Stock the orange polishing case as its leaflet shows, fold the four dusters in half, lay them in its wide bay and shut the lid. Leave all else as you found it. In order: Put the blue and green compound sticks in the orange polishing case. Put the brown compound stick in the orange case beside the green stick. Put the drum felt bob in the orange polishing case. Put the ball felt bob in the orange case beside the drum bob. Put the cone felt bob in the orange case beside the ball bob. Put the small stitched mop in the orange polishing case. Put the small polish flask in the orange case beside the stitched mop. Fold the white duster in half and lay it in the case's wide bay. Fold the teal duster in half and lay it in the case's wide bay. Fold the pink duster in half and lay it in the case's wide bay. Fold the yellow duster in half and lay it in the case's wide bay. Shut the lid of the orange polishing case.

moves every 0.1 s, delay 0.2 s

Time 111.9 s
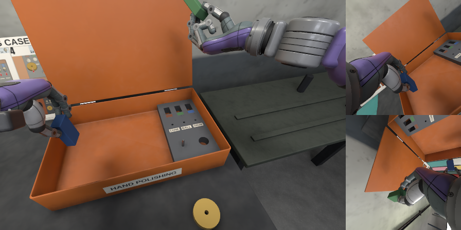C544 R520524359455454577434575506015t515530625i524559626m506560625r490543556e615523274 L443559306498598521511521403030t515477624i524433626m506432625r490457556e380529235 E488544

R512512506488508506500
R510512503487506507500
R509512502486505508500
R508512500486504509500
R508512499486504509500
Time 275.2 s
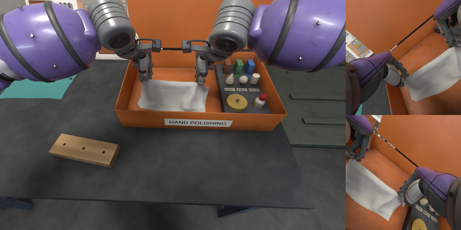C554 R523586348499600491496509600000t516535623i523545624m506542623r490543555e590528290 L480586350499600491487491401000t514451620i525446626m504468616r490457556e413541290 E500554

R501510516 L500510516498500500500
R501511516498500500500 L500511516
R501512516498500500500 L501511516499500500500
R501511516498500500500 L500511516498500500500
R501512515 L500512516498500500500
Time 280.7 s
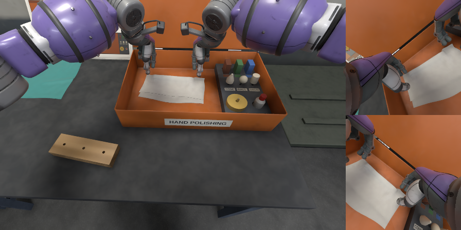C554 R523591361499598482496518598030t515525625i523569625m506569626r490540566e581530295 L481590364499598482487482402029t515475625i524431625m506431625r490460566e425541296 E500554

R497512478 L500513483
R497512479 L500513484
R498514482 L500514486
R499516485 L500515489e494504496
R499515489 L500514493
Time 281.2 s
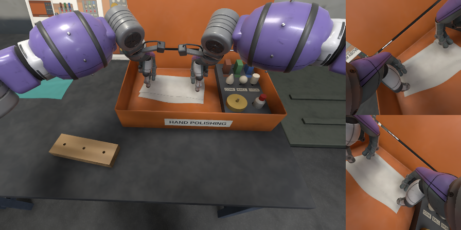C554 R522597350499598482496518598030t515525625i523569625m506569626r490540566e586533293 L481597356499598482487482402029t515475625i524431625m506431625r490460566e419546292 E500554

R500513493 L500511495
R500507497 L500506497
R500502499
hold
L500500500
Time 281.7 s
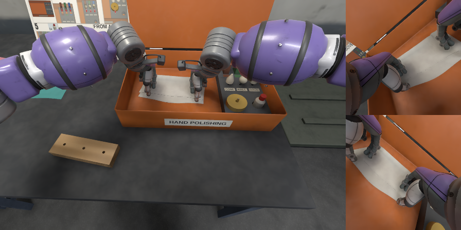C554 R522602346499598482496518598030t515525625i523569625m506569626r490540566e587535292 L481602353499598482487482402029t515475625i524431625m506431625r490460566e418547291 E500554

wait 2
R500501500 L500501500
hold
R500501500
R500501500
R500502500
hold
L500501500
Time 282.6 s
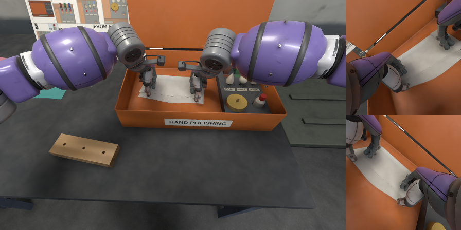C554 R522603346499598482496518598030t515525625i523569625m506569626r490540566e587536292 L481602353499598482487482402029t515475625i524431625m506431625r490460566e418547291 E500554

R499501498 L500501498
R499501496 L500501496
R500501495 L499501496
R500502495i500499500 L499501496
R500502495 L500501495
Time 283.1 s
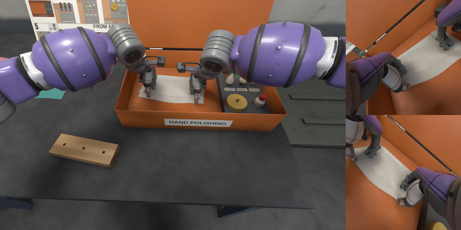C554 R521603345499598482496518598030t515525625i523569625m506569626r490540566e587536291 L481603352499598482487482402029t515475625i524431625m506431625r490460566e418548291 E500554

R500502495 L500501495
R500502495 L500501496
R500501495 L500501495
R500501494 L500501495
R500501495 L499501496
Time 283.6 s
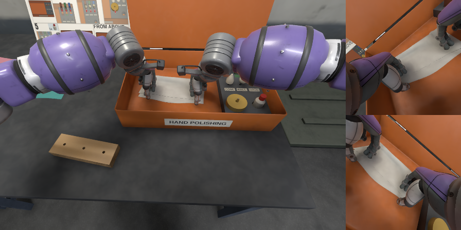C554 R521603343499598482496518598030t515525625i523569626m506569626r490540566e588536291 L481603350499598482487482402029t515475625i524431625m506431625r490460566e416548290 E500554

R500502497i501499500
L500502499
R500501499
Rm499499499 L500501499499500500500
hold
hold
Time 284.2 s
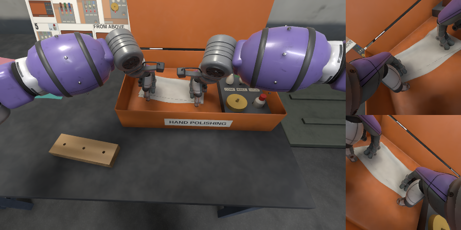C554 R521603342499598482496518598029t515525625i524568625m507569625r490540566e588536291 L481603348499598482487482402029t515475625i524431625m506431625r490460566e416548290 E500554

Ri499500500
Rm501501501
R500501499 L500501498
R500501498 L500501497
L500501496m500501500
R500502498 L500501496i500501500
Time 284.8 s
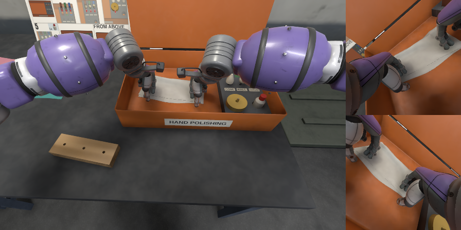C554 R521603341499598482496518598029t515525625i523569626m506569625r490540566e589536290 L481603348499598482487482402029t515475625i524431625m506431625r490460566e415548289 E500554

R500501498
L500501499
hold
hold
R500492500 L500492500m501500501
R500481500i501499499 L500482500
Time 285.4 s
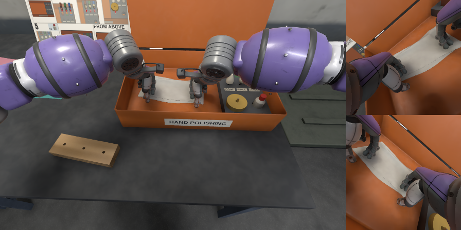C554 R521603341499598482496518598030t515525625i523569626m507569625r490540566e589536290 L480603347499598482488482402029t515475625i524431625m506432625r490460566e415548289 E500554

R501472501 L500472500m500499500
R501468502i500501500 L500469501i500499500
R501466505503499500500i500501501 L500467502503499500500
R502465508506498500500e503482499 L500465503506499500500
R503466509507499500500e504481498 L499464503507499500500
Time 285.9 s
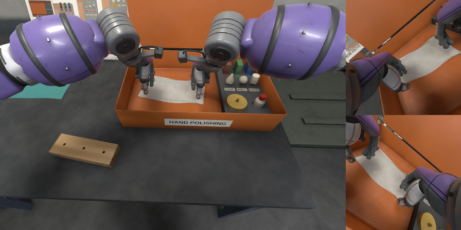C554 R522589342499599484495516599030t515525625i524569625m507569625r490540566e590530290 L480589347499599484488484402029t515475625i524431625m506431625r490460566e414543290 E500554

R503465510507499500500 L499464504508499499500
R503467510507499500500 L499468503507499499500e496484500
R503468510507498500500 L499468503507499500500
R503473509506499500500 L499472503506499500500
R502479507504499500500 L500478503504500500500
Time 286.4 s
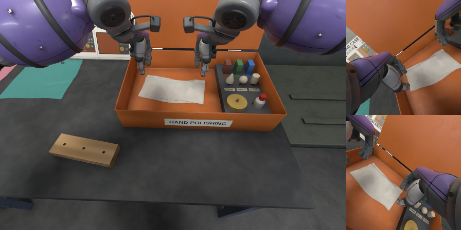C554 R523570348500600497492503600030t515525625i524569626m507569625r490540566e593521288 L480571349500600497490497401029t515475625i524431625m506431625r490460566e411535290 E500554

R501488504 L500489502502500500500
hold
L500500500
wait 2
B500501500
B500504500
B500506500
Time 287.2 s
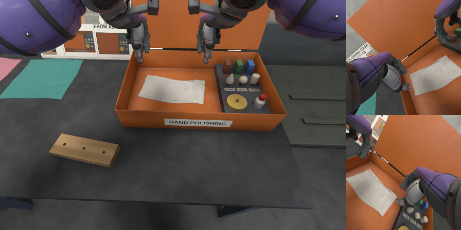C554 R524565350500600501492499600030t515525625i524569626m507569625r490540566e593519288 L480565350500600502490502401029t515475625i524431625m506431625r490460566e411533290 E500554

B501509500
B501511500
B501513500
B501515500
B501518500
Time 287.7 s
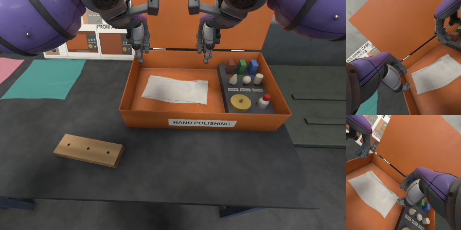C554 R524565350500600501492499600030t515525625i524569626m507569625r490540566e592519288 L480565350500600502490502400029t515475625i524431625m506431625r490460566e410533290 E500554

B501520500
L499500500 B501522500
B501525500
B501526500
B502528500
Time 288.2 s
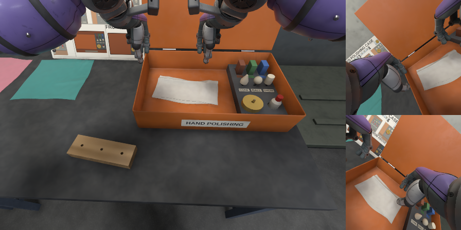C554 R524565350500600501492499600030t515525625i524569626m507569625r490540566e591519288 L480565350500600502490502401029t515475625i524431625m506431625r490460566e410533290 E500554

B502530500
B502532500
B502532500
B502534500
B502536500
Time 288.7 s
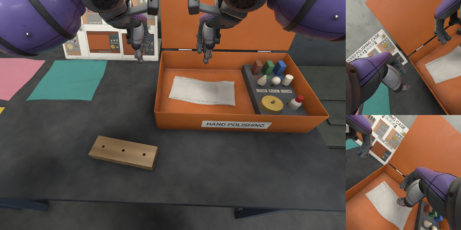C554 R524565350500600501492499600030t515525625i524569626m507569625r490540566e591519288 L480565350500600502490502401029t515475625i524431625m506431625r490460566e410533290 E500554

B502536500
B502538500
B502538500
B502538500
B502539500
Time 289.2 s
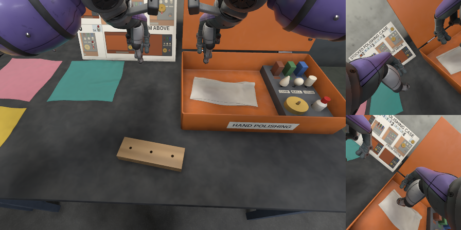C554 R524565350500600501492499600030t515525625i524569626m507569625r490540566e591519288 L480565350500600502490502400029t515475625i524431625m506431625r490460566e409533290 E500554

B502540500
B502541501
B503540501
B503539500
B502539499
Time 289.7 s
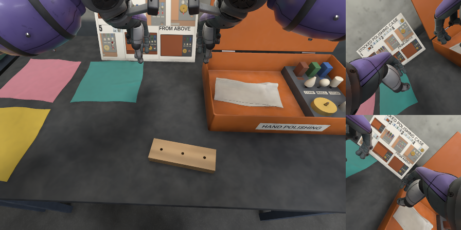C554 R524565350500600501492499600030t515525625i524569626m507569625r490540566e591519288 L480565350500600502490502401029t515475625i524431625m506431625r490460566e409533291 E500554

B502539500
B502539500
B502537500
B502537500
B502535500
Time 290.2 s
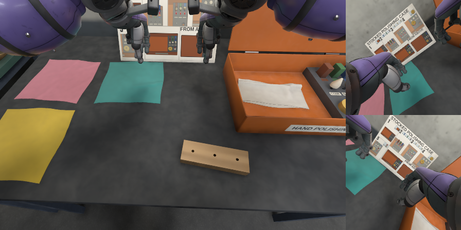C554 R524565350500600501492499600030t515525625i524569626m507569625r490540566e591519288 L480565350500600502490502401029t515475625i524431625m506431625r490460566e409533291 E500554

B502535500
B502532500
B502531500
B502530500
B502529500
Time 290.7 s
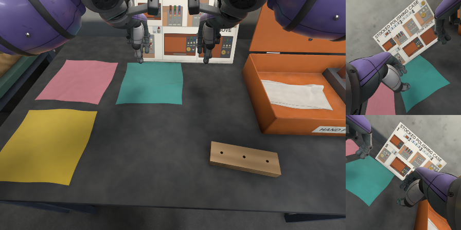C554 R524565350500600501492499600030t515525625i524569626m507569625r490540566e591519288 L480565350500600502490502401029t515475625i524431625m506431625r490460566e410533291 E500554

B501526500
B501524500
B501522500
B501521500
B501518501
